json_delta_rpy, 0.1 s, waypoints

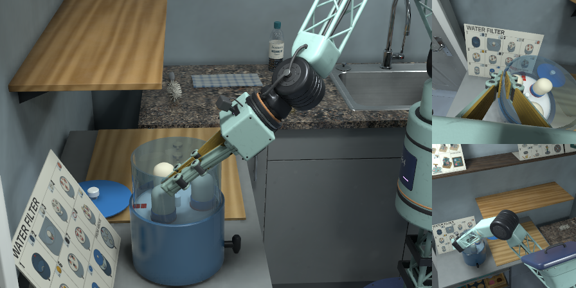R 862 559 262, 76 1 -65, -1 -100 -2, 8. Camera 837 1749 946, -5 -89 -45, -100 5 0

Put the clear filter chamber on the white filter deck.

{"arm": {"position": {"x": 0.5, "y": -0.2, "z": 0.1}, "rotation": {"roll": 0.0, "pitch": -0.1, "yaw": -0.2}, "grip": 0.00}}
